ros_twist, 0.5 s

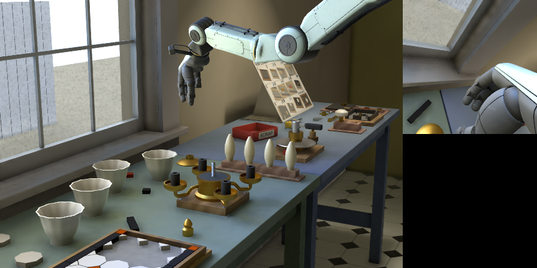R 566 -601 1023, 0 0 -100, 16 -99 0, 40, tips 19 26 149, 31 85 150, 8 85 150, -14 48 79. Base. Camera 712 1388 1377, -9 -97 -23, -100 10 0

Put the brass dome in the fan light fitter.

twist: {linear: {x: 0.000, y: 0.000, z: -0.108}, angular: {x: 0.00, y: 0.00, z: 0.00}}
gripper: {position: 0.040}
thumb: {thumb_x: 0.000, thumb_y: 0.000, thumb_z: 0.000}
index: {index_x: 0.000, index_y: 0.000, index_z: 0.000}
middle: {middle_x: 0.000, middle_y: 0.000, middle_z: 0.000}
ring: {ring_x: 0.000, ring_y: 0.000, ring_z: 0.000}
cmd_vel: {linear: {x: 0.000, y: 0.000}, angular: {z: 0.000}}
